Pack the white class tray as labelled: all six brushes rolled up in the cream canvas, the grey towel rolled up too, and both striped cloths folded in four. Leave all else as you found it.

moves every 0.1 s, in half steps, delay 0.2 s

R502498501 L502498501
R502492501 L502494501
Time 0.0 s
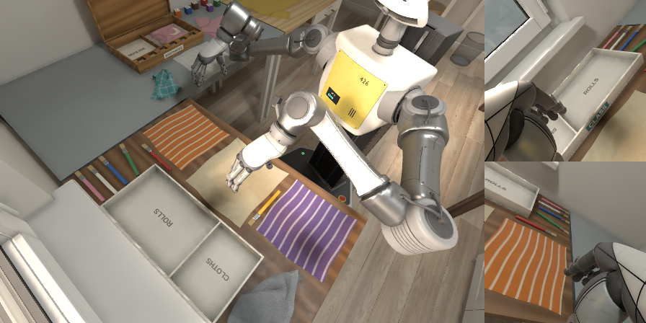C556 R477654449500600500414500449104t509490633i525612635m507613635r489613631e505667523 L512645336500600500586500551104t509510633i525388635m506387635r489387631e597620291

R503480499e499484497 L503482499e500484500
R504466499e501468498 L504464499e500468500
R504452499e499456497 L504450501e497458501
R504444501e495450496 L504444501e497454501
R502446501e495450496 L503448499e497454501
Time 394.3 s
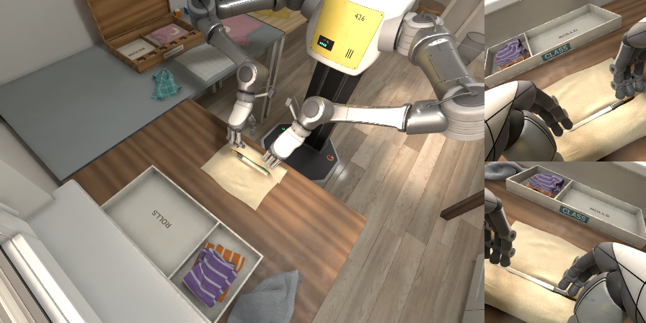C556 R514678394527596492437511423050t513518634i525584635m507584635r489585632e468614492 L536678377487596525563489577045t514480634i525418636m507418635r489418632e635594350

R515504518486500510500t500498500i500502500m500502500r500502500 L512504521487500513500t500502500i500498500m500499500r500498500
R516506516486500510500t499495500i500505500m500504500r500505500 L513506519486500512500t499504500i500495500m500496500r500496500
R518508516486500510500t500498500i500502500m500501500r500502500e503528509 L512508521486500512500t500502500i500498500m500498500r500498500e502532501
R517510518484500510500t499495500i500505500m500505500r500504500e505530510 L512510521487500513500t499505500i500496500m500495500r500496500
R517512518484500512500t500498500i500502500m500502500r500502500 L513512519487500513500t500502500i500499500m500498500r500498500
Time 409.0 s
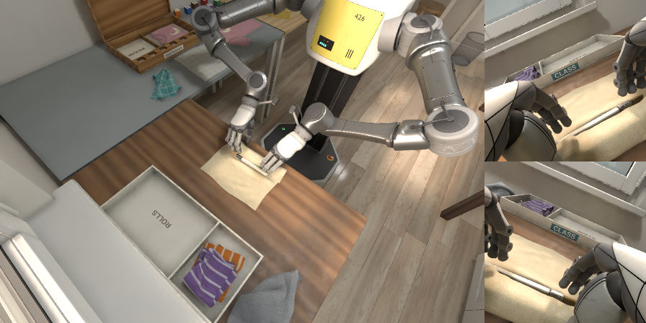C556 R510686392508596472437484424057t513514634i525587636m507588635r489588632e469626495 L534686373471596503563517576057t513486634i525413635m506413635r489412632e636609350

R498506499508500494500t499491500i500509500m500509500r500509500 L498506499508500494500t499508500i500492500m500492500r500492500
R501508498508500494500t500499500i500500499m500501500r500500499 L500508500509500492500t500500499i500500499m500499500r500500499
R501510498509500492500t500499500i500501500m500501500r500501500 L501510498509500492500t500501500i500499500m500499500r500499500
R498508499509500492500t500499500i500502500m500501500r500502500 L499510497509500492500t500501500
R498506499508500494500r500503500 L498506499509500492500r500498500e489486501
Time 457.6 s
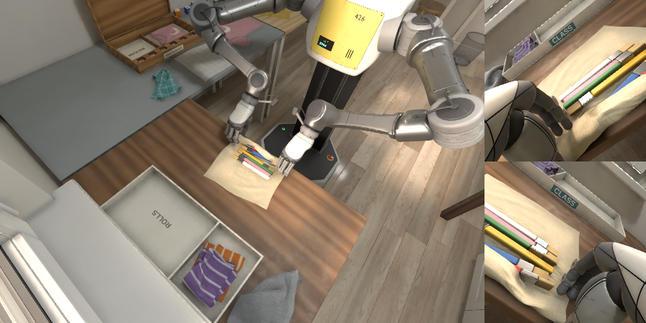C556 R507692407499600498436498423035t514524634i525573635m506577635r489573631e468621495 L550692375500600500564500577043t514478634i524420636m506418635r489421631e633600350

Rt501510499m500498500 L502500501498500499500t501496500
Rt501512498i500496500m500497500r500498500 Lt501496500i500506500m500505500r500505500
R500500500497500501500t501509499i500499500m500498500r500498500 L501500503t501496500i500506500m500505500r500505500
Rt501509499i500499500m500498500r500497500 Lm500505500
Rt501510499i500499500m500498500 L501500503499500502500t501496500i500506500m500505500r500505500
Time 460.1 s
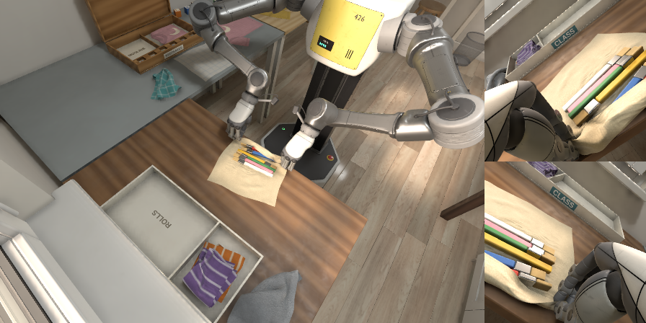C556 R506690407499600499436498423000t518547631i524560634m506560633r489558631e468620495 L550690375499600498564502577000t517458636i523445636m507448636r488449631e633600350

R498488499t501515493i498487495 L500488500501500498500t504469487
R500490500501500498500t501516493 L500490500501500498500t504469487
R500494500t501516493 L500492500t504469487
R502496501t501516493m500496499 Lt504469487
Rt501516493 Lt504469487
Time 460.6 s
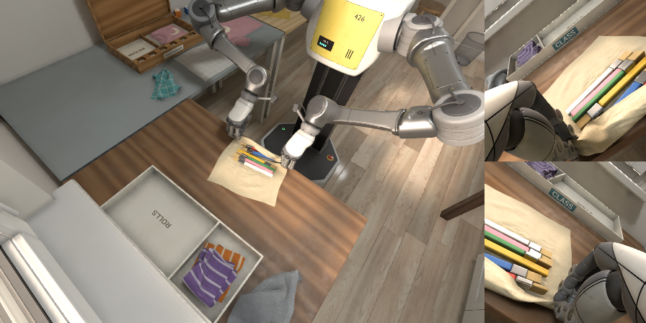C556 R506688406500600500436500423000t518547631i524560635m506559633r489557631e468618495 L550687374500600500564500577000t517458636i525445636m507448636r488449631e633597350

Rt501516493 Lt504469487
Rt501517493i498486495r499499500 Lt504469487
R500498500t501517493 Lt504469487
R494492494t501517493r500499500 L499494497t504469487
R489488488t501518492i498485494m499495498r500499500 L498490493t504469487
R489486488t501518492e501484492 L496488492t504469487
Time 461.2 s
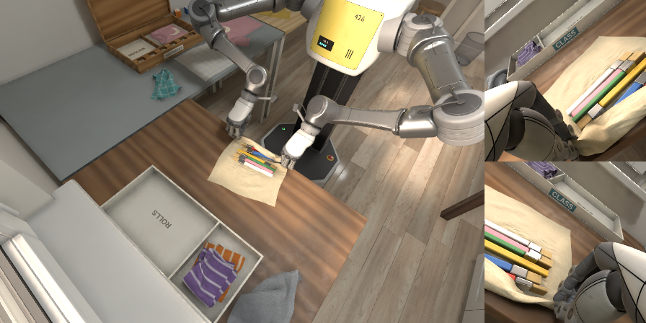C556 R506687406500600500436500423000t518547632i524560635m507559634r488556631e468618495 L550687374500600500564500577000t517458636i525445636m507448636r488449631e633597350

R491486489t501518492 L496488492t504469487
R489486488t501518492r500499500 L497488495t504469487
R489486488t501517492 L497488495t504469487
R491486489t501517492 L497488495t504469487
R491486489t501517492 L497488495t504469487
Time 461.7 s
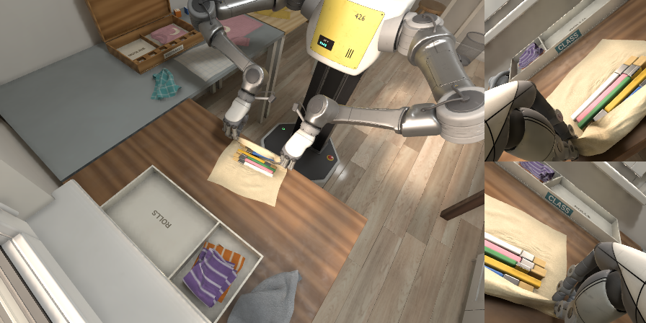C556 R502684402500600500436500423000t518548632i526559635m506558634r488555631e467614494 L549684372500600500564500577000t517458636i525445636m507448636r488449631e634594350

R491486489t501517492 L499488496t504469487
R492486491t501517492 L499488496t504469487
R492488491t501517492 L499488496t504469487
R493488489t501517492 L499488496t504469487
R493488489t501517492 L499490497t504469487e497490501
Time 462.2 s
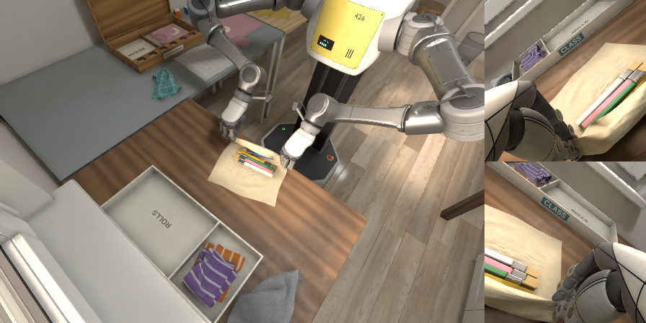C556 R500681399500600500436500423000t518548632i526559635m506558634r488554631e467612492 L548681370500600500564500577000t517458636i525445636m507448636r488449631e635592350

R494488492t501517492 L499490497t504469487e495490503
R497492497t501517492 Lt504469487e497496501
Rt501517492 Lt504469487
Rt501517492 Lt504469487
Rt501517492 Lt504469487
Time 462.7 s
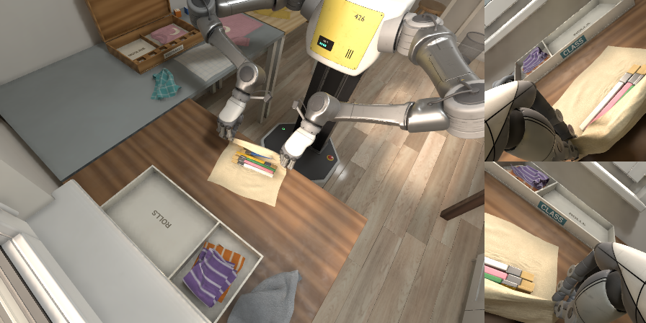C556 R498679397500600500436500423000t518548632i526559635m506558634r488554631e467611492 L547679369500600500564500577000t517458636i525445636m507448636r488449631e635590350

Rt501517492 Lt504469487
Rt501517492 Lt504469487
Rt501517492 Lt504469487
Rt501517492 L501498503t504469487
R505502510496500505500t501517492 L505500510494500504500t504469487
R513504519491500510500t501517492e499514510 L511502518489500509500t504469487
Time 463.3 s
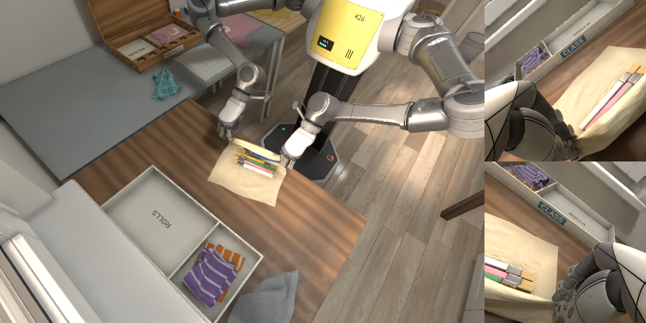C556 R498679397500600500436500423000t518548632i526559635m506558634r488554631e467611492 L547679369500600500564500577000t517458636i525445636m507448636r488449631e635590350

R517506525486500512500t501517492e500522513 L515504524488500511500t504469487
R519506525486500512500t501517492e500526515 L515504524486500512500t504469487
R517508526486500512500t501517492e499526516 L514506521486500512500t504469487
R515508524486500512500t501517492 L512506521486500512500t504469487
R517510525486500510500t501517492 L512508523486500512500t504469487
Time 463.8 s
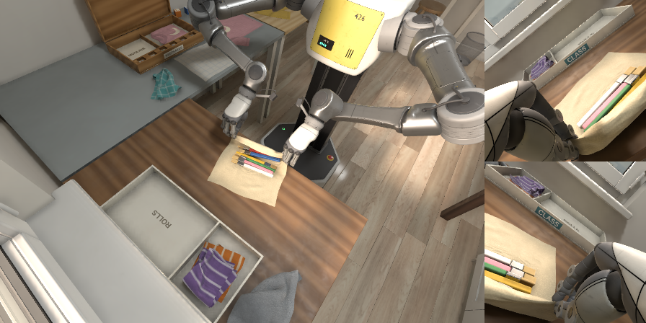C556 R501680402490599488437484424000t518548632i526559635m506558634r488554631e467616496 L550680374490599488563516576000t517458636i525445636m507448636r488449631e635597350

R517510525486500510500t501517492 L512510523486500512500t504469487
R515512524486500512500t501517492 L514512521486500512500t504469487e484536505
R517514525486500512500t501517492 L512512521486500512500t504469487
R517516525486500512500t501517492 L510514522486500510500t504469487
R515516524486500512500t501517492 L510516520486500510500t504469487
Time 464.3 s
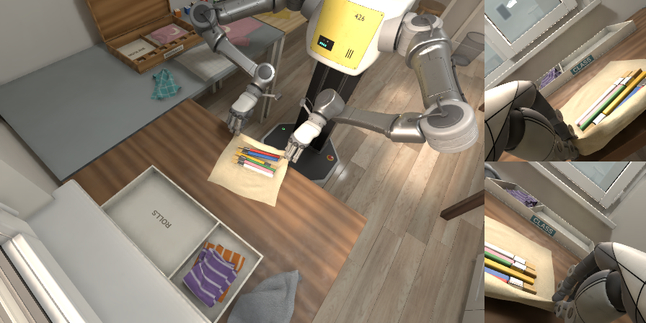C556 R505683408479595475440467427000t518548632i526559635m506558634r488554631e468626499 L553683379479594475560533573000t517458636i525446636m507448636r488449631e632608350

R512516523486500512500t501517492 L511516518486500512500t504469487
R512514521487500513500t501517492e509528505 L510516516486500512500t504469487
R513514519488500511500t501517492e510526501 L508514513486500510500t504469487
R513512517486500510500t501517492e510528503 L506514513488500511500t504469487e496544511
R512514516488500511500t501517492 L506512513488500511500t504469487e503550511
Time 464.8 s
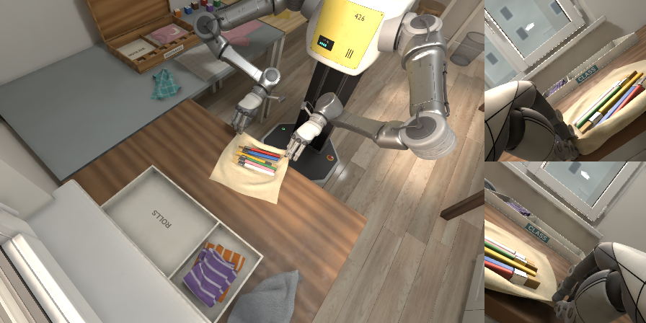C556 R508687413469588463444452432000t518548632i526559635m506558634r488554631e471635502 L554687383469588463556548567000t517458636i525446636m507448636r488449631e628619353

R512512516488500511500t501517492 L506512513488500511500t504469487e505548512
R512512514488500511500t501517492 L507512511488500511500t504469486e506546513
R512512514488500511500t501517492 L507512511488500511500t504469486e506544513
R510512514489500509500t501517492 L505512510486500510500t504469487e504542514
R510512514489500509500t501517492 L506512508486500510500t504469487e506540514
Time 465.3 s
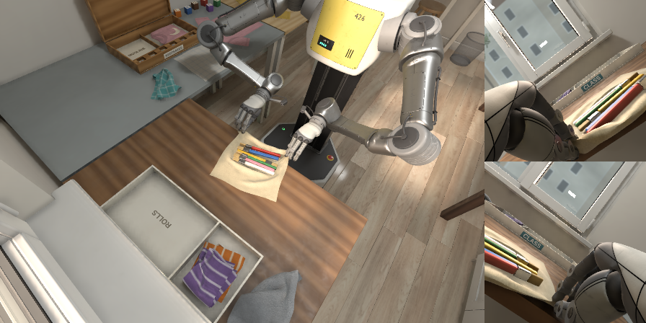C556 R511690416461579453450439439000t518548632i526559635m506558634r488554631e474642503 L555690386461579453550561561000t517458636i525446636m507448636r488449631e629632356

R509510511489500509500t501517492 L504510508489500509500t504469487e508536513
R509510511489500509500t501517492 L504510506491500510500t504469487e508534513
R508508507492500506500t501517492 L503506503494500506500t504469487e506522508
Rt501517492 L503502503497500503500t504469487
Rt501517492 Lt504469487
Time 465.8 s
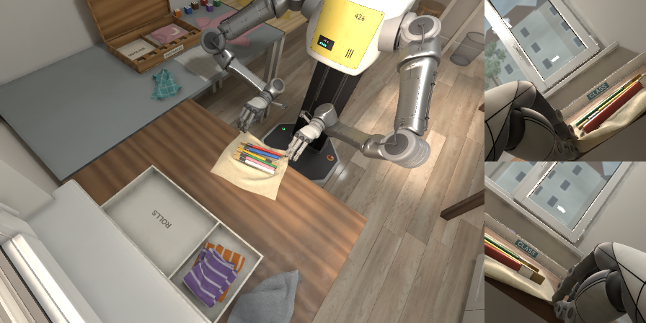C556 R513693419455571445455429445000t518548632i526559635m506558634r488554631e476648504 L556693387455571446545570555000t517458636i525446636m507448636r488449631e631642360

Rt501517492 Lt504469487
Rt501517492 Lt504469487
Rt500510495i497491496m501500499r500504501 Lt502477490i498511495m499502497r500495501
Rt498493500i499505499m501511501r500512501 Lt499498497i500494500m500486501r500483501
Rt496478502i500517500m501516501r500524501 Lt497517499i500482501m500476500r500478501
Rt496475503i500519500m500514501r500519500 Lt496522500i501477500r500478500
Ri500514501m500511501r500511499 Lt497519500i499482499m500487499r500489499
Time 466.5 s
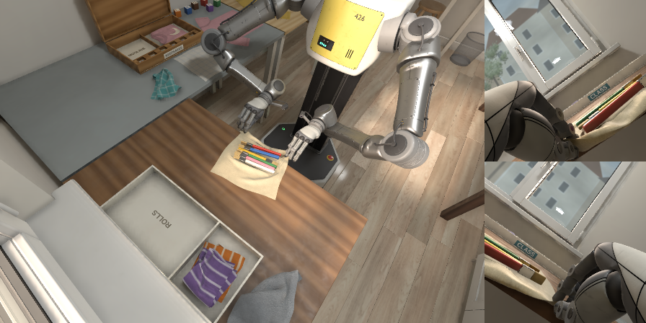C556 R513693419455571445455429446001t518545631i525562634m507564634r488563632e476648503 L556693387455571445545571554000t517457634i526442636m507440636r488438632e631642360

Rr500504499 Lt499507500m500494500r500494499
Rt500498500 Lm500497500
hold
hold
hold
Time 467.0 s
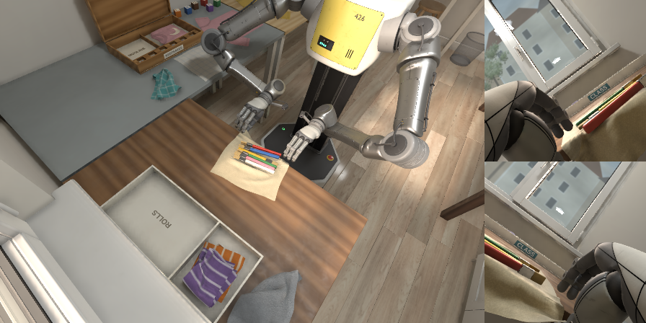C556 R513693419455571445455429446040t514523634i525579636m507578635r488579631e476648503 L556693387455571445545571554040t514478634i524421635m507421636r488421632e631642360

hold
hold
hold
hold
hold
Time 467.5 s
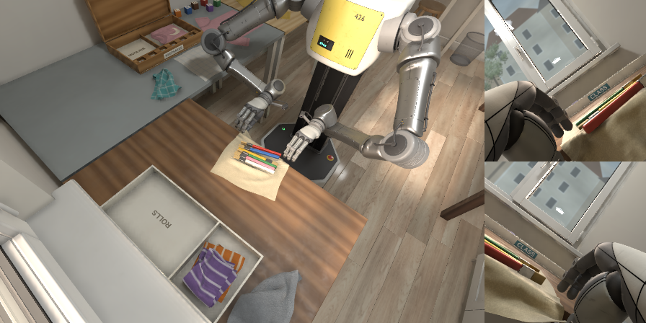C556 R513693419455571445455429446040t514523634i525579636m507578635r488579631e476648503 L556693387455571445545571554040t514477635i524421635m507421636r488421632e631642360

hold
hold
hold
hold
hold
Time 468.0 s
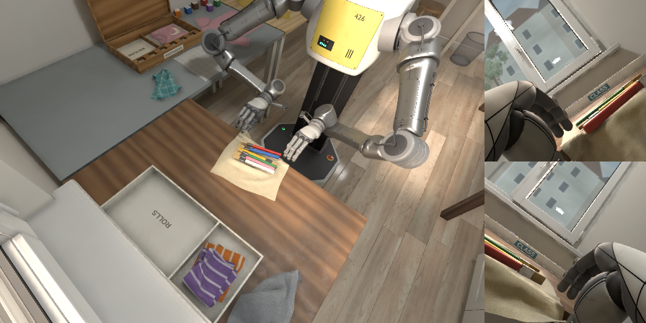C556 R513693419455571445455429446040t514523634i525579636m507578635r488579631e476648503 L556693387455571445545571554040t514477635i524421635m507421636r488421632e631642360

hold
hold
hold
hold
hold
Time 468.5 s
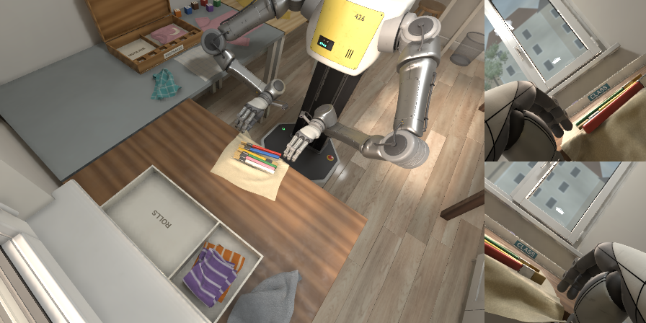C556 R513693419455571445455429446040t514523634i525579636m507578635r488579631e476648503 L556693387455571445545571554040t514477635i524421635m507421636r488421632e631642360

R501498504 L502498501
R495496522t500498500i500501500m500502500r500502500 L513496504501500498500t500501500i500499501m500498500r500499500e519506500
R488496538503500499500t500499500r500501500 L525492508503500497500m500499500e538514500
R487494540505500497500t499497500i500503500m500504500r500503500 L525488506506500494500t499503500i500497500m500497500r500497500e543510497
R487494534506500496500t500499500i500501500m500501500r500501500 L520484504508500494500t500501500i500500499m499500500r500499500e538500493
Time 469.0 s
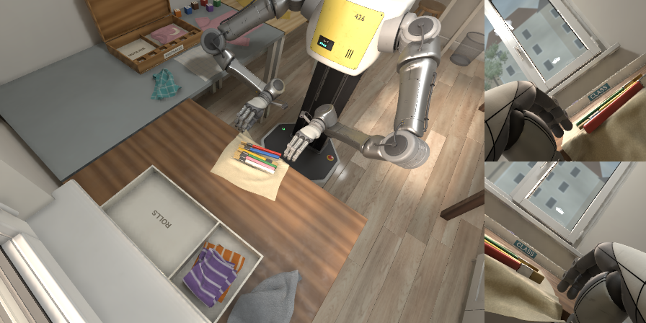C556 R512693422455571445455430445041t514522634i525579636m507579635r488580631e475647507 L558693387456571446546570555042t514478635i524420636m507420636r488420632e635643360

R487492521508500494500t499496500i500504500m500504500r500504500 L515482499511500493500t499503500i500497500m500497500r500497500e532492491
R490488511509500492500t500499500i500501500m500501500r500501500 L512480495511500491500t500501500i500499500m500499500r500499500e528486490
R493474502512500489500t499496500i500504500m500504500r500504500 L505470491514500488500t499504499i500496500m500496499r500496500
R492458493517498487500t500499500i500501500m500501500r500501500 L498460487517498487500t500501500i501500500m500500499r501500500
R489442482523494482500t499496500i500504500m500504500r500504500e473424500 L492452480520498483500t499503500i500497500m500497500r500497500
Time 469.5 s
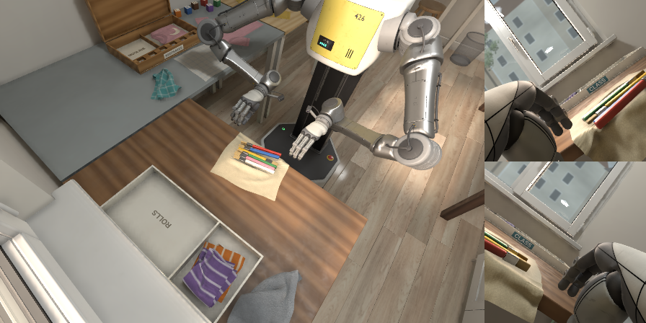C556 R508691428460577451451437440048t513519634i525583636m507583635r488584631e471640513 L562689387462580453551561561047t513481635i524418635m507417636r488417632e643641357

R487434477528494480500t500499500i500501500m500501500r500501500e468404496 L487448475523498482500i500499500
R486440472528492480500t499496500i500504500m500504500r500504500e475402494 L485456474523496482500t499505500i500495500m500495501r500495500
R485456470525492481500t500499500i500501500m500501500r500501500 L483468474520496483500t500501500i500499500m500499500r500499500
R483474467519492485500t499496500i500504500m500504500r500504500 L481480473518496485500t500503500i500496500m500497500r500497500
R483490463516494488500t500499500i500501500m500501500r500501500 L480492470516496488500t500501500i500499500m500499500r500499500e499458491
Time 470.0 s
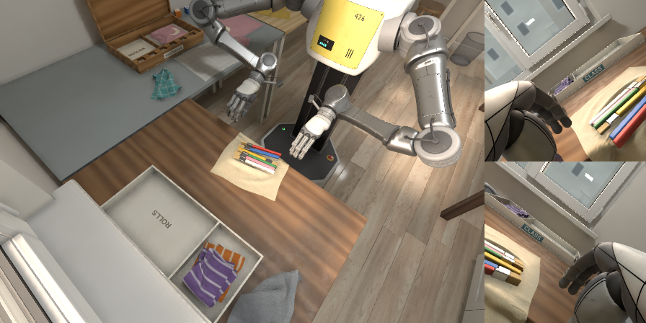C556 R505677423477592469446461425057t513515634i525587636m507588635r488588631e464617512 L559678382477592470557538573056t513485634i525413635m506413636r489412632e645625352

R480498451516494488500t499496500i500504500m500504500r500504500 L475498467516496490500t499504500i500496500m500496500r500496500
R479500441516492488500t500498500i500501500m500501500r500501500 L472502464516496488500t500501500i500499500m500499500r500499500
R479504434516490490500t499495500i500504500m500504500r500504500e505466453 L471504461514494488500t499504500i500496500m500496500r500496500
R478504430516490490500t500498500i500501500m500501500r501501500e506470447 L471504461514494490500t500502500i500498500m500498500r500498500
R478506430513492492500t499496500i500504500m500504500r501504500e509476446 L469504460513496492500t499505500i500495500m500495500r500495500
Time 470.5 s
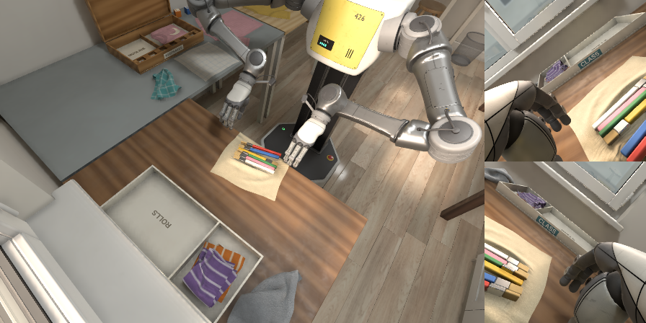C556 R500677410490598484448481417064t512511634i525591636m507591635r488591631e464606504 L553677373489598485557519580062t512488634i525410635m507410635r488409632e644616350

R478506430511492493500t500498500i500502500m500502500r500502500e511480440 L471506461513496492500t500502500i500498500m500498500r500498500
R480506433511492493500t499495500i500505500m500505500r500505500 L472504464513494494500t499504500i500496500m500496500r500496500
R482510438510494495500t500498500i500502500m500502500r500502500 L475506467510494495500
R484508444508496496500t499496500i500505500m500505500r500505500 L478506470508496496500t499506499i500495500m500495500r500495500
R489510456507496498500i500503500m499502500r500503500 L480508477506498496500t500503499i500497500m500497500r500497500e480494502
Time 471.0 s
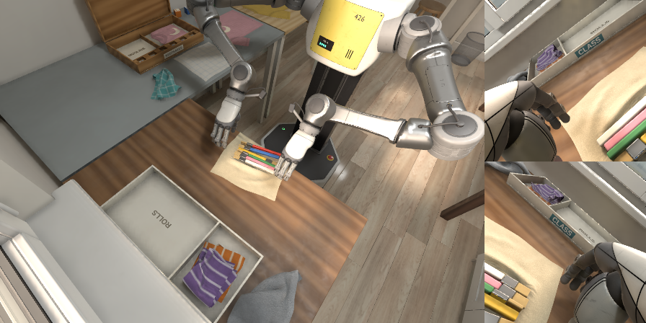C556 R495679391499600497454497411074t511506634i525596636m507596635r489597631e467601490 L545680363498600497554503584073t511493634i525405636m507405635r488404632e640612350

R493510468504496499500t499495500i500505500m499505500r500505500 L486508485505498497500t499505500i500495500m500495500r500495500
R496510480503498499500t500497500i500502500m500503500r500502500 L492510491t500502500i500498500m500498500r500498500
R498514493t499495500i500505500m500505500r500505500 L499512496t499504500i500496500m500496500r500496500
R500512500t500497500i500503500r500503500 L502512501t500502500i500498500
R501514503t499495500i500506500m500505500r500506500 L501512503t499505500i500495500m500495500r500495500
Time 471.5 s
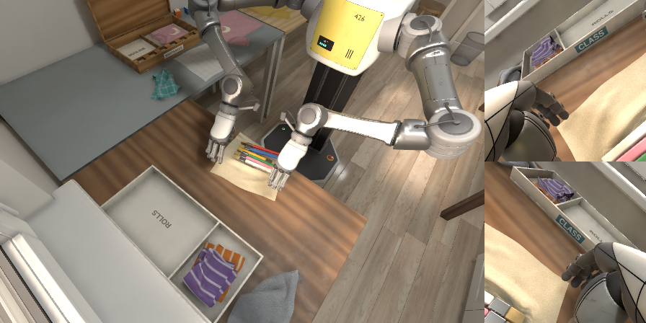C556 R492682382501600503457503410085t510500634i525601636m506602635r489602631e470601482 L541683358501600502552497585084t510499634i525399636m507399636r488398632e637612350

R501514503t500497500i499503500r500503500 L499514502t500502500i500498500m500498500r500498499
R499516502t499495500i499505500m500505500r500505500 L502516501t499504500i500496500m500496500r500496499
R499518502 L502518501t500502500
R501520503t499496499i500504499m500505500r500505500 L501520503t499505500i500495500m500494500r500494500
R501520503e504514495 L501520503t499504499i500496499m500495500r500495500
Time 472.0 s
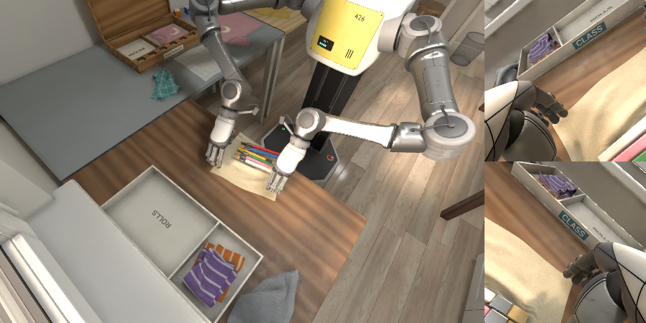C556 R492687382501600502457503410100t509493634i525610635m506609636r489609632e470605482 L541687358501600502552498585096t509505634i525393636m507393636r488393631e637616351

R501520503e504514493 L501520503
R502518501e504516493 L501518503500500500500
R501512503e503512497 L501512503t500501500
Re502502494 L502508501
hold
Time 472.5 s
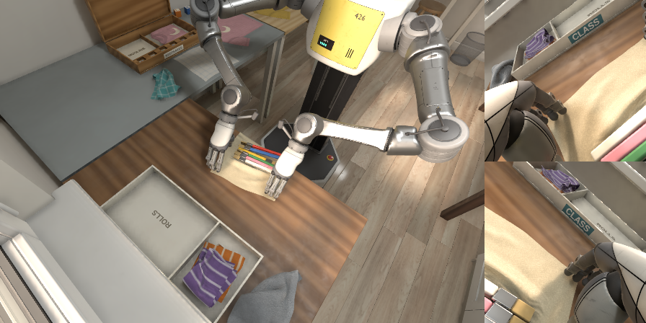C556 R492692382501600502457502410104t509490633i525613635m506613635r489613632e471608482 L541691358501600501553499585104t509510633i525388635m507387635r488387631e636618351

hold
R498506499m500499501 L499506497
R499506497503502499500 L496506494
R499506497 L496506492503502497500
R498506499503502497500 L496506492e494492500
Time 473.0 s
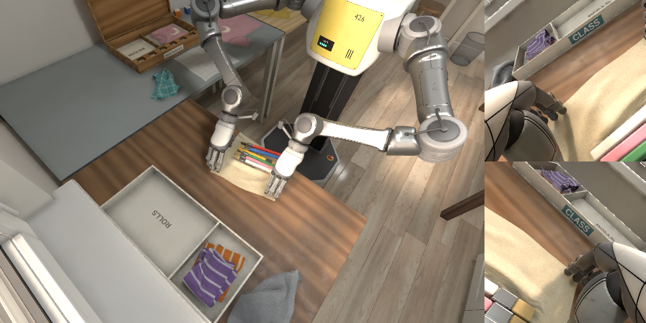C556 R492692381500600501457501410104t509490633i525613635m506612635r489613632e471608481 L540692357500600501552499585104t509510633i525388635m507389635r488387631e636619351

R498506499503504497500m500502500 L496506492m500498501
R498506499 L496506492504502499500
R498506499 L496508494m499497501
R499506497503504499500 L496508494
R499506497m500502501 L496508492503502497500m500496500
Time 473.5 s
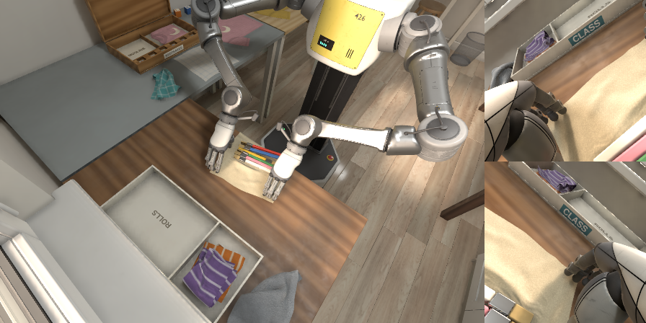C556 R491692381500600501454501411104t509490633i525613635m507612635r489613632e471608480 L539692355500600501554499584104t509510633i525388635m506389635r488387631e635618351

R496506499 L496508492
R496506499504502499500 L496508492
R499506497505504497500 L496506492504502499500
R499506497503504497500 L496506492
R498506499503504499500 L496506492
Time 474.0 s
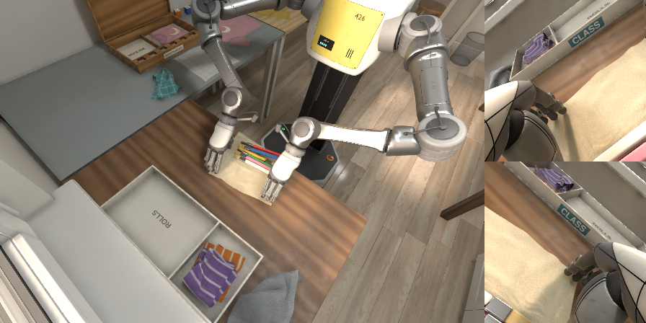C556 R491692380500600501452501412104t509490633i525613635m507613635r489613632e472608479 L537692353501600500555499584104t509510633i525388635m506387635r488387631e635618351

R498508499 L494506494503502497500
R498506499503502497500 L494506494m501498501
R498506499503504497500 L496506494
R498506499m499500500 L496506492504502499500m501499501
R498506499 L496506492
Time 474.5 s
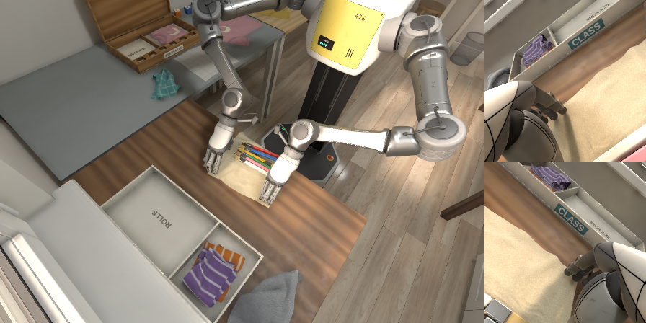C556 R490692379501600501450501413104t509490633i525613635m507613635r489613632e472609478 L536692351501600500556499583104t509510633i525388635m506387635r488387631e634618351

R496506499503504499500 L496506492
R496506499 L496508492503502497500
R498506499 L496508492
R498506499503504497500 L496508494
R496506499m499501501 L496508494504502499500m499499500
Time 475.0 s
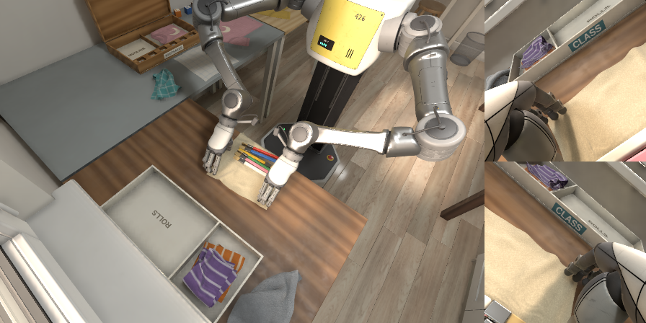C556 R490692378500600500448501415104t509490633i525613635m507612635r489613632e473609478 L534692349501600500558500582104t509510633i525388635m507387636r488387631e633618351

hold
L501506498
hold
hold
R500506500504502499500 L499506496m500498501
